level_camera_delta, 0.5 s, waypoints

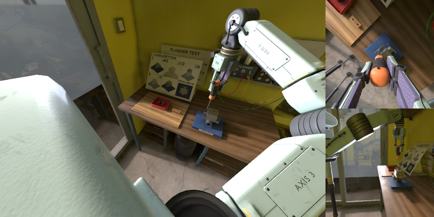R 254 287 449, 0 100 1, 94 0 34, 31. Base. Camera 1351, 0 69 72, 100 0 0

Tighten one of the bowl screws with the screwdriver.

R499500498500361500491 B500500500
